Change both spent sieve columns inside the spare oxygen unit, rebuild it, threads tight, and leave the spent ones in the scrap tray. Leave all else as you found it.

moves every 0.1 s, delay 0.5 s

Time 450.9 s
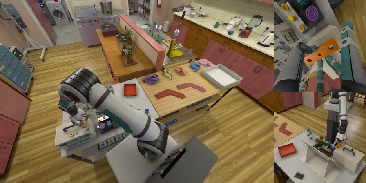C550 R387700340500600500408500460035t500474646i595469643m514520646r486520646l411471645e453564312

R503514501
R503520500
R502521499
R501515499
R502507500
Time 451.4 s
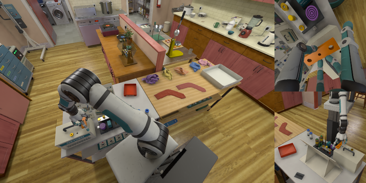C550 R387701340500600500408500460035t500474646i595469643m514520646r485520646l411471645e453564312

hold
hold
hold
hold
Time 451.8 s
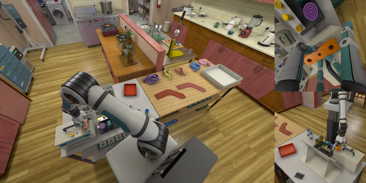C550 R387710340500600500408500460035t500474646i595469643m514520646r485520646l411471645e450569313

Rt500508496i503499498m498493497r502493497
R501499500500501500500t500501500i501500500m500499500r500499500
Rt500499500m500501500r500501500
Rm500501500r499501500
R502499499m501501500
Rt500499500r499501500l498500499
